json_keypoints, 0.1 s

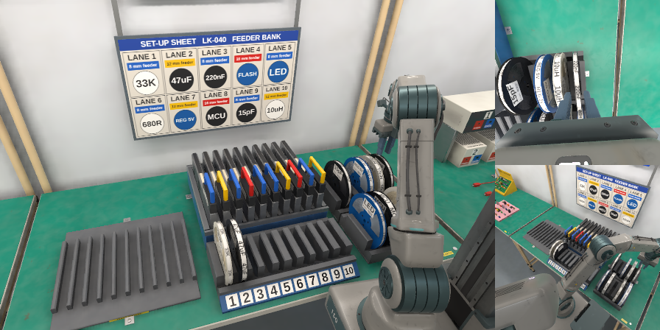R -180 -533 185, 0 -1 -100, -99 -11 0, 24. Base. Camera 507 362 827, -17 -80 -58, -98 19 3
{"arm": {"points": [-179.9, -531.8, 304.6, -158.5, -530.4, 184.6, -201.9, -535.1, 184.7]}, "base": [0.0, 0.0, 0.000]}

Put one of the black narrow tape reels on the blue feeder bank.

{"arm": {"points": [-180.3, -530.8, 275.5, -159.7, -528.7, 155.3, -203.1, -533.4, 155.7]}}
